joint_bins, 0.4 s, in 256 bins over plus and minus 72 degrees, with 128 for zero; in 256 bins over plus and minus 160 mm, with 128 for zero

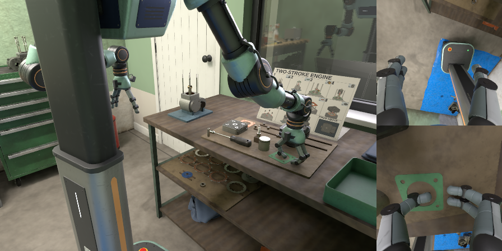R joints 18 20 50 21 -69 97, 484 -424 8, 0 0 -100, -35 -94 0, 26, tips 0 -22 130, 12 21 130, -12 21 130. L joints -30 11 132 10 -101 98, 273 262 169, 0 0 -100, 0 -100 0, 126, tips 0 75 145, 12 -74 147, -12 -74 147. Torso joints 886. Base. Camera -441 -605 540, 74 54 -40, 58 -82 -2

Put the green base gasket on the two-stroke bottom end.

127 128 129 128 128 128 40 128 132 128 128 124 128 128 124 128 128 128 128 128 128 128 255 128 128 128 128 128 128 128 128 128 128 128 128 128
